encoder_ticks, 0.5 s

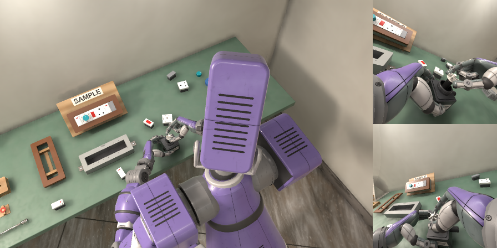R joints 31 33 -32 124 30 -47 67, 438 -2 97, 4 79 -61, 100 -5 1, 12, tips 14 28 124, 15 65 125, 6 45 63, -10 43 56. L joints 25 33 -30 109 57 -25 41, 439 16 35, 2 -89 -45, -100 -3 0, 57, tips 15 -9 124, 21 -81 125, 4 -82 125, -12 -82 122. Torso joints 440. Base. Camera -155 229 1210, 47 -24 -85, -49 -87 -2
2400,2419,1685,3464,2394,1511,2809,12,14,28,124,15,65,125,6,45,63,-10,43,56,2331,2420,1701,3284,2699,1762,2514,57,15,-9,124,21,-81,125,4,-82,125,-12,-82,122,440,0,0,2048

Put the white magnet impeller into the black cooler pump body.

2395,2418,1681,3450,2395,1524,2802,0,17,42,120,17,52,122,6,45,63,-10,43,56,2331,2420,1702,3284,2698,1762,2515,42,16,-24,123,21,-72,125,4,-76,125,-12,-80,122,440,0,0,2048
